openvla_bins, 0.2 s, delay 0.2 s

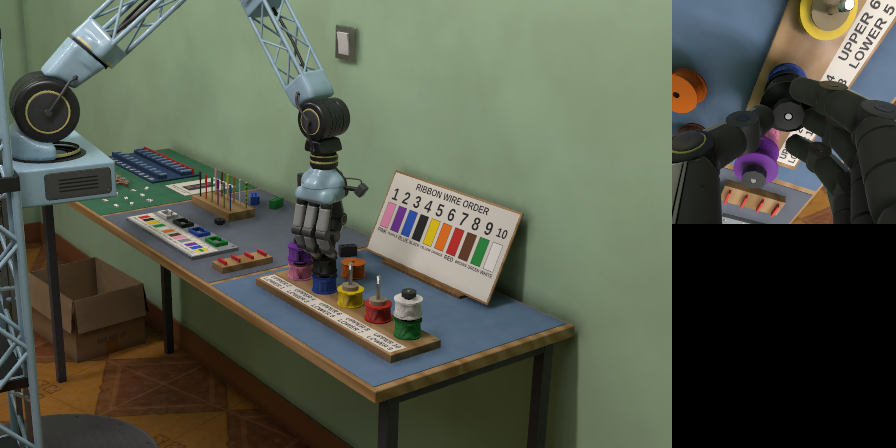R -26 46 2142, 0 95 31, -54 26 -80, 23, tips 0 -21 175, 30 13 176, 0 26 178, -30 13 176. Base. Camera 821, 1 -95 -31

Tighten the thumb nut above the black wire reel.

129 128 128 127 198 150 14 128 128 128 128 128 128 128 128 128 128 128 128 128 128 128
